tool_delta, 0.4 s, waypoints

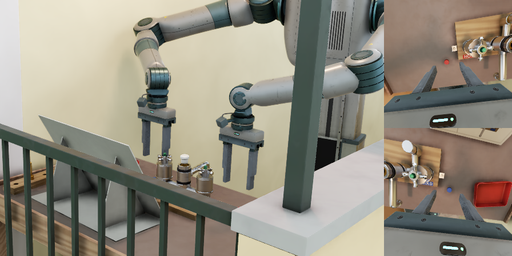R -96 604 1843, 0 100 0, -77 0 64, 74. L 163 603 1619, 0 100 0, -76 0 64, 74. Base. Camera 701, 1 26 96, 100 -4 0

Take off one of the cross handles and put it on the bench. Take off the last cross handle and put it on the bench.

R534444412500500499500 L531556410500500501500 B500500500
